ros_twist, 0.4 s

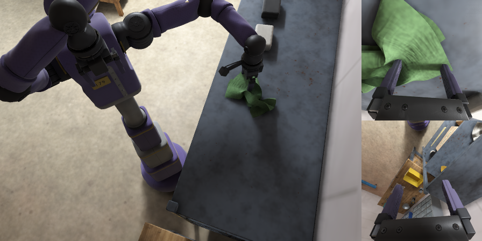R 224 29 1716, 0 0 -100, 0 100 0, 68. L 250 459 1414, 1 0 -100, -96 29 -1, 68. Camera 644 88 2189, -42 10 -90, 43 90 -11

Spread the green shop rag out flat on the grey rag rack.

right_twist: {linear: {x: 0.003, y: 0.001, z: -0.001}, angular: {x: 0.00, y: 0.00, z: 0.00}}
right_gripper: {position: 0.068}
left_twist: {linear: {x: 0.002, y: 0.001, z: -0.002}, angular: {x: -0.01, y: 0.01, z: 0.01}}
left_gripper: {position: 0.062}
